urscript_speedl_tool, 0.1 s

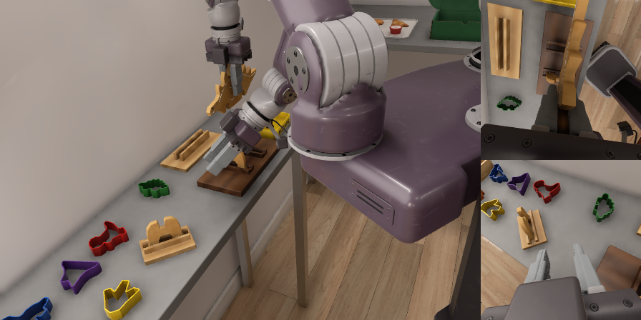R -112 499 769, -72 67 -16, -21 1 98, 36. L -60 405 945, 0 100 1, 88 1 -47, 15. Base. Camera 630, -6 54 84, 99 10 0

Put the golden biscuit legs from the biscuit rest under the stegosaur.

speedl(in_tool([0.063, -0.165, 0.148, 0.28, -0.02, -0.27]), a=5) # right
rq_move(157) # right
speedl(in_tool([0.000, 0.000, 0.000, 0.00, 0.00, 0.00]), a=5) # left
rq_move(224) # left
set_base([0.000, 0.000, 0.00])
